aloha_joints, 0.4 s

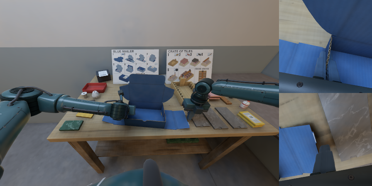R joints 99 46 -112 96 96 -74 47, 480 -240 25, -2 1 -100, 1 -100 -1, 0. L joints 82 38 -104 118 28 -75 94, 509 118 27, 71 0 -70, 0 -100 0, 2. Torso joints 333. Base. Head 6 37. Camera 115 9 455, 79 8 -60, 10 -99 0
[1.428, 0.661, -1.811, 2.054, 0.491, -1.313, 1.647, 0.02, 1.723, 0.808, -1.958, 1.670, 1.673, -1.298, 0.813, 0.00, 0.333, 0.000, 0.000, 0.000, 0.100, 0.648]

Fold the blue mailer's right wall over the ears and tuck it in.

[1.420, 0.658, -1.818, 2.048, 0.483, -1.308, 1.651, 0.00, 1.653, 0.890, -1.872, 1.655, 1.801, -1.200, 0.684, 0.00, 0.333, 0.000, 0.000, 0.000, 0.100, 0.648]
